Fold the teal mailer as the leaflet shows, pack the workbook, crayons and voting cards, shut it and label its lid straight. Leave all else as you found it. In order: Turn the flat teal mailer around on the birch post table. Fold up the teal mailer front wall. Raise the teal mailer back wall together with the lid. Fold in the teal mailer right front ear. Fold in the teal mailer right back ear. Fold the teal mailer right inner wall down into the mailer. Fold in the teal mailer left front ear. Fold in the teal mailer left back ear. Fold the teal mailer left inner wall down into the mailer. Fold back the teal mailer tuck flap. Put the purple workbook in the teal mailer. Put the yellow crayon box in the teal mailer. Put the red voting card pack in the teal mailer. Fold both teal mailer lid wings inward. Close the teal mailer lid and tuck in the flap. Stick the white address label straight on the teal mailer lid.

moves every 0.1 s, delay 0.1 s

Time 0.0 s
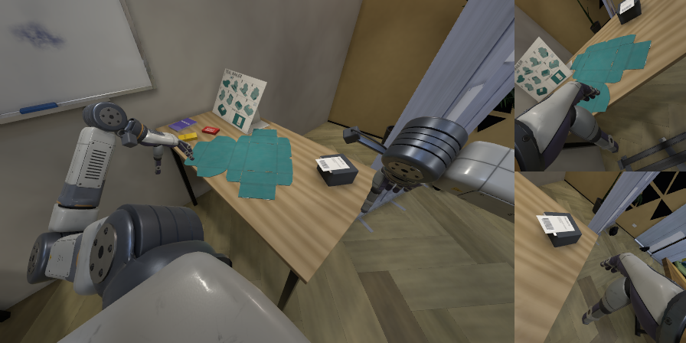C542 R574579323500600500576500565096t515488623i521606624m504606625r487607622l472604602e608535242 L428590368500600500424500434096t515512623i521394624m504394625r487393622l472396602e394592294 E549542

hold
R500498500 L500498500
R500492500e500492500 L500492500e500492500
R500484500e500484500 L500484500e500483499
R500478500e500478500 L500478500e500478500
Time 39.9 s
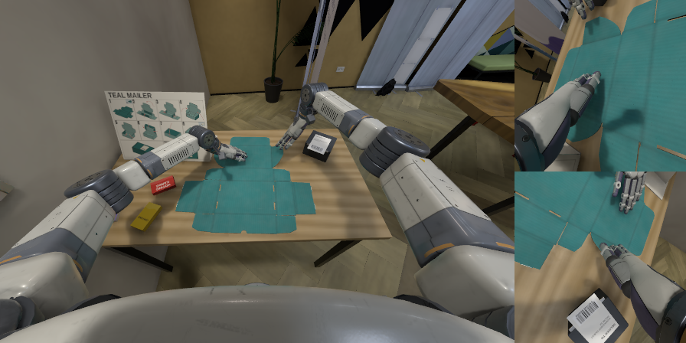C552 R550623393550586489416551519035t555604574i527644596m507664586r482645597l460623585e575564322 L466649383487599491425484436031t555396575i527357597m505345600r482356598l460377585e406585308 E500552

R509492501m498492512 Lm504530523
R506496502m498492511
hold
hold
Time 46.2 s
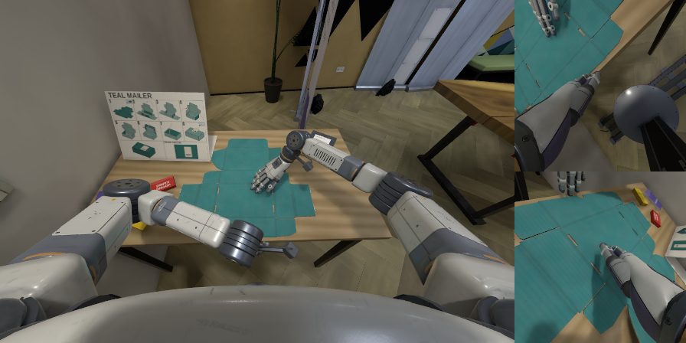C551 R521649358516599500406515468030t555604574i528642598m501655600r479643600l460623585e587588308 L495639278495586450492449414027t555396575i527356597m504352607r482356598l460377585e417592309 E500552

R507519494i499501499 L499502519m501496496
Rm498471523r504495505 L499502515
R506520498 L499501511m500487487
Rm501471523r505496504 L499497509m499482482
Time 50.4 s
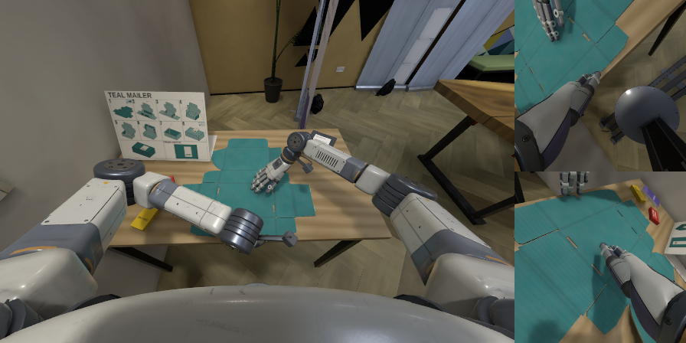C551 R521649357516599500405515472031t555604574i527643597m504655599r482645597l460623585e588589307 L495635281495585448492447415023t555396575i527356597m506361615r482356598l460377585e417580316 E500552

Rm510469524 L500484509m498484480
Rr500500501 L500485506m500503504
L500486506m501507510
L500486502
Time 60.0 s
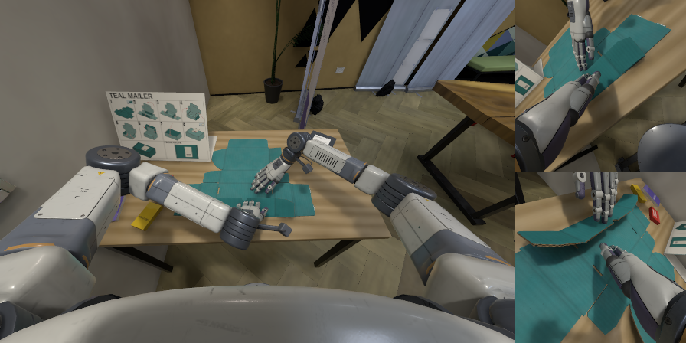C551 R522649357517599500405516473031t555604574i527643597m503655599r483645597l460623585e588589309 L495641305499599484491484402030t555396575i527357597m503346601r482355598l460377585e417576319 E500552

Rm511469524 L498521504m502496494
L498520505m503499498
L498518506m504502502
L498515508m504505507
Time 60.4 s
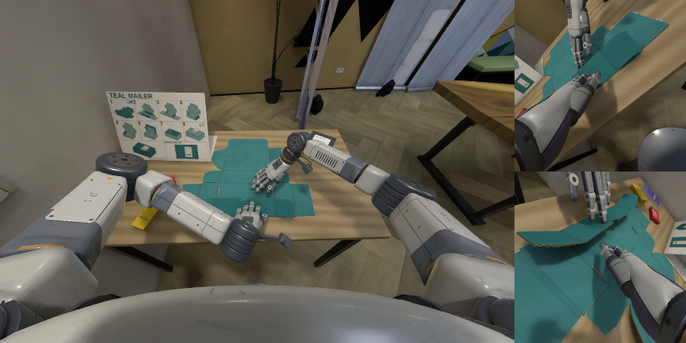C551 R522649358517599500405516473031t555604574i527643597m503655600r483645597l460623585e588589309 L495645303499599488491488401034t555396575i527357597m502338590r482355598l460377585e418579318 E500552

Rm512469524
Lm504509513
Lm505510515
L498509510m505512516
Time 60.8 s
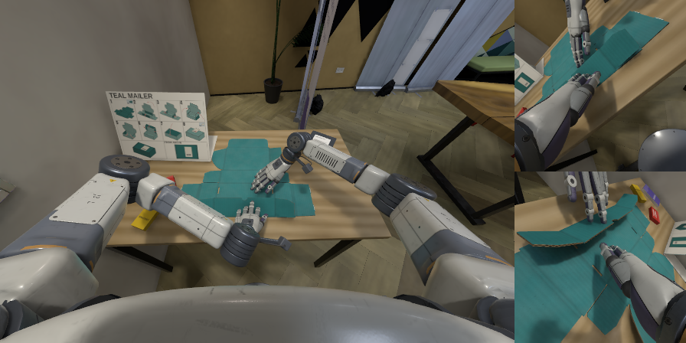C551 R522649357517599500405516473031t555604574i527643597m503655600r483645597l460623585e588589308 L495646303499599490492490401034t555396575i527357597m503337588r482355598l460377585e419580318 E500552

Rm512469524 L498503512m505512517
L499495513m505513517e489484504
Rm513469524 L499492513m505513516e490482504
Rr499500500 L499491510e491485503
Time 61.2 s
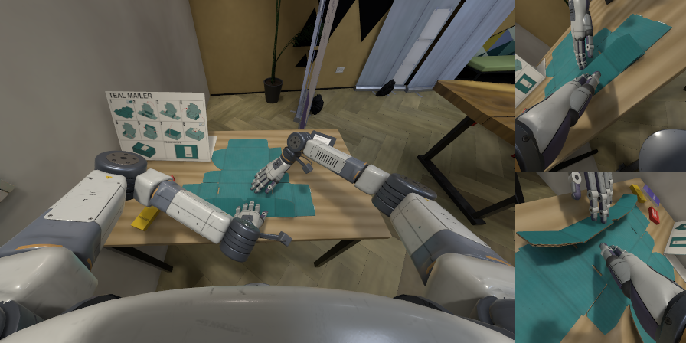C551 R521649357516599500405516472031t555604574i527643597m505655600r483645597l460623585e588589308 L495641304499599487492487401030t555396575i527357597m504346601r482355598l460377585e418576318 E500552

L499490503m504508508e492489502
L500489496492501500500e495492501
L500489490493501500500m502504504e498494501
Rm510468524 L500490485494501500500m500503503
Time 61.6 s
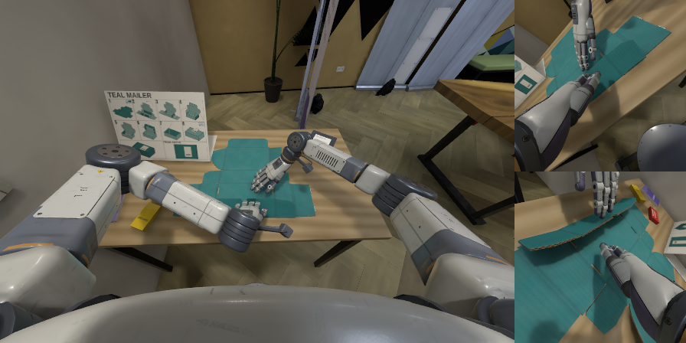C552 R521649357516599499405515472031t555604574i527643597m506655599r482645597l460623585e588589307 L495636302498598481492481402027t555396575i527357597m508353608r482355598l460377585e417573318 E500552

Rm509468524 L500491484494500500500
L500493484493500501500m499501501
Rm509469524 L501495484493500501500m498498499
Rm509470524r500499501 L501496484493500501500m498493493
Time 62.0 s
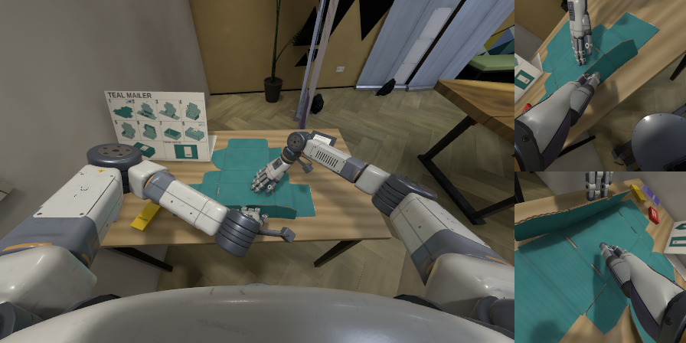C552 R521649357516599499405515472031t555604574i527643597m506655599r482645597l460623585e588589307 L495633295498597474492474404026t555396575i527357597m507354610r482355598l460377585e418573318 E500552

Rm508470524 L501498485491500501500m498493493
L500497487490501500500
L499483492489501500500m499498497e495490502
L498468499488500501500
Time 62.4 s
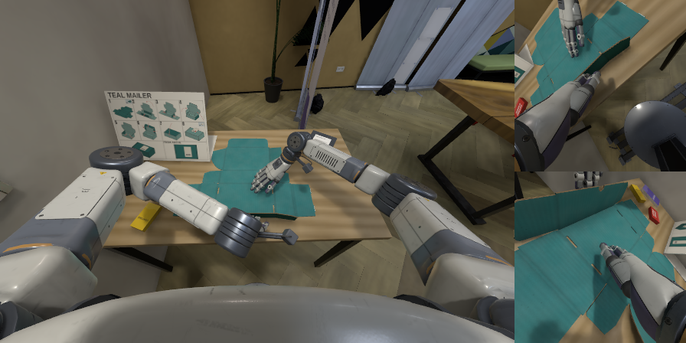C552 R521649357516599499405515472031t555604574i527643597m506656599r482645597l460623585e588588307 L495628288497592460491460409030t555396575i527357597m505347603r482355598l460377585e418573318 E500552

Rm508470524 L495464508489499500500
L490470516491498498500
Rm508470524 L485483527494497495500
Rm507470524 L482495536497496493500
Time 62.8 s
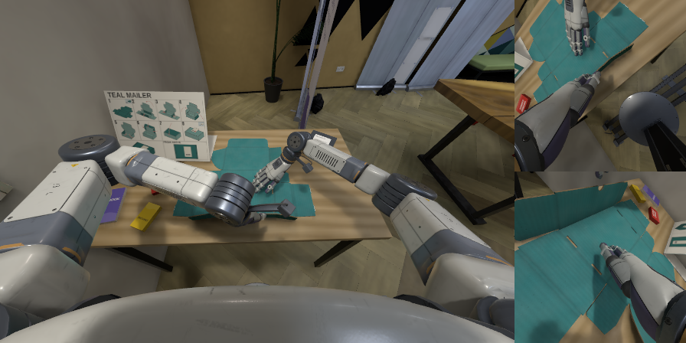C552 R521649357516599499405515472031t555604574i527643597m505656599r482645597l460623585e588588307 L491616293501586449492449414030t555396575i527357597m504347602r482355598l460377585e407565317 E500552

L480503540499496492500
Rr500499502 L481507538499496493500
L487520528499497495500
L494534516500498498500e491513489
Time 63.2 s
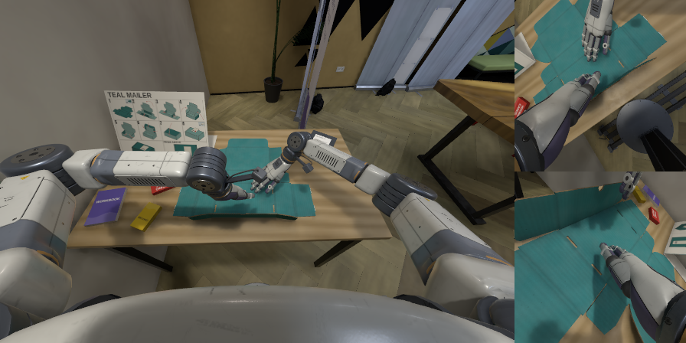C552 R521649357516599499405515472031t555604574i527643597m505656599r482645597l460623585e588588307 L484619308512584448492448415030t555396575i527357597m504347602r482355598l460377585e392566307 E500552

Rm507471524r501499501 L499542508e499516494
Rr501500500 L500541504
L500532502
Rr501500500 L500520501
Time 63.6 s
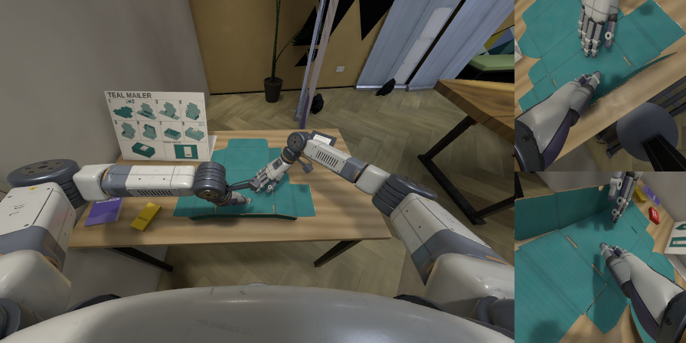C552 R521649357516599500405515472031t555604574i527643597m505656599r482646597l460623585e588589307 L484635309513584448492448415030t555396575i527357597m504347602r482355598l460377585e392573305 E500552

L499515499
L498516497
Rr500500499 L497518496m500501502
L497521497m499501502
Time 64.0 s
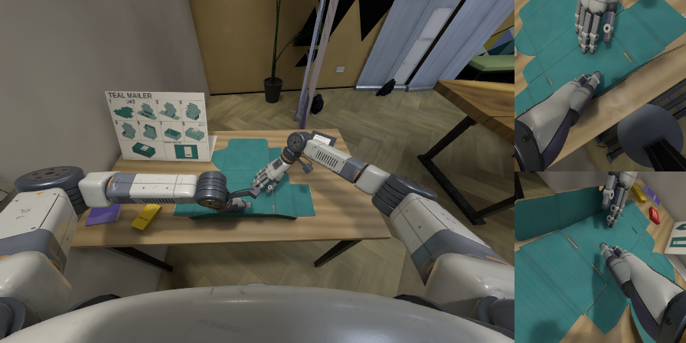C551 R522649357517599500405516472031t555604574i527643597m503656599r483646597l460623585e588589308 L483640309513587452492453412031t555396575i527357597m506344598r482355598l460377585e392576304 E500552

Rm509470524r500499501 L496522498
L496521499m497504505
L496520500m496505506
Rm510471524 Lm495506507
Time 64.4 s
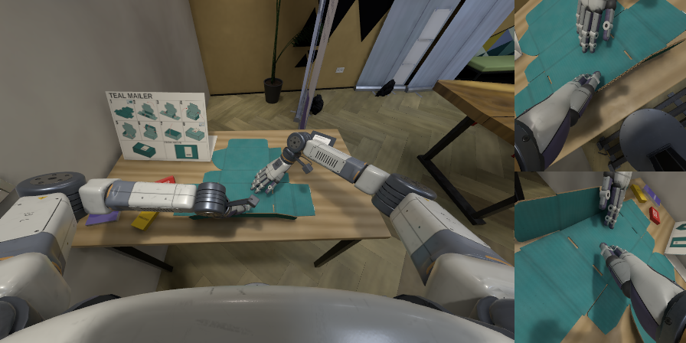C551 R521649357517599500405516472031t555604574i527643597m502656599r482645597l460623585e588589308 L483642309513590457492458410033t555396575i527357597m508341594r484354596l460377585e391578303 E500552

L497516502m494507509
Rm511471524 Lm493508510r498502503
R506520497 L497516501m493508511r498503503
R506520493m511470524 L497516498m492509511r498503503
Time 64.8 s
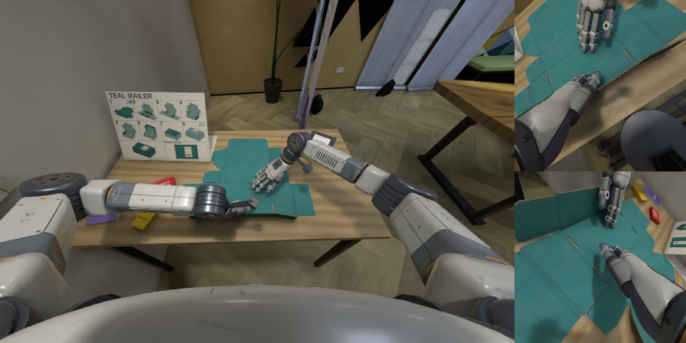C551 R521649357517599500405516472031t555604574i527643597m503656599r482645597l460623585e588589308 L483642308513590459493459409032t555396575i527357597m508341595r483354596l460377585e391578303 E500552

R506519489m512470524 L497515493m492510512r498502502
R507519483e502498500 L497515486m492511513r498503504
R507520477r500499501 L498515480m492515517r498504505
R507519476m515471524 L498514478m492516519
